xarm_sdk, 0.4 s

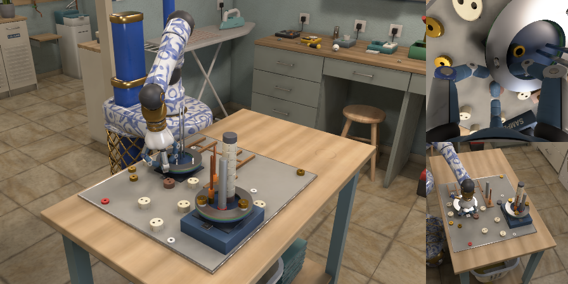R 381 -369 877, 1 14 -99, 90 44 7, 32, tips 0 -22 131, 27 15 134, -17 6 131. Base. Camera 1191 -1189 1538, -54 72 -45, 80 61 1
arm.set_servo_cartesian([381.0, -369.1, 877.1, 176.1, -7.1, 116.5])
arm.set_gripper_position(189)
arm.move_thumb(0.0, -22.3, 131.3)
arm.move_index(27.0, 14.9, 134.0)
arm.move_middle(-17.3, 6.3, 130.6)
base.move(0.0, 0.0, 0.0)

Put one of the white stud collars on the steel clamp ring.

arm.set_servo_cartesian([381.4, -366.3, 884.0, 175.0, -9.0, 116.7])
arm.set_gripper_position(301)
arm.move_thumb(0.0, -32.9, 132.6)
arm.move_index(27.9, 16.1, 133.2)
arm.move_middle(-29.4, 16.2, 132.1)
base.move(0.0, 0.3, 0.0)
